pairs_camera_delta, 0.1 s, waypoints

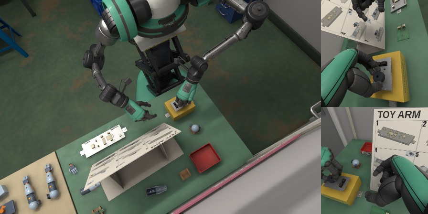R -42 16 998, 61 1 79, 48 79 -38, 26, tips 15 18 124, 15 75 125, 6 43 74, -10 40 66, -21 39 60. L 111 -35 1069, 7 40 91, 56 -78 30, 21, tips 14 -26 124, 25 -62 126, 7 -62 125, -10 -40 59, -21 -40 54. Base. Camera 1070, -6 -40 -91

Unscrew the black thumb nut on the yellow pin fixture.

R: position x=+0 y=+0 z=+0 rotation rx=-0.1 ry=+0.1 rz=+0.1 grip=-1 thumb thumb_x=+0 thumb_y=+0 thumb_z=+0 index index_x=+0 index_y=+0 index_z=+0 middle middle_x=+0 middle_y=+0 middle_z=+0 ring ring_x=+0 ring_y=+0 ring_z=+0 little little_x=+0 little_y=+0 little_z=-1 | L: position x=-1 y=-1 z=+1 rotation rx=-1.9 ry=-10.7 rz=-23.6 grip=-14 thumb thumb_x=+5 thumb_y=-11 thumb_z=-3 index index_x=-2 index_y=+10 index_z=-3 middle middle_x=+0 middle_y=+5 middle_z=-2 ring ring_x=+0 ring_y=-1 ring_z=-2 little little_x=+0 little_y=-1 little_z=-1 | base forward=+0 left=+0 turn_left=+0.0
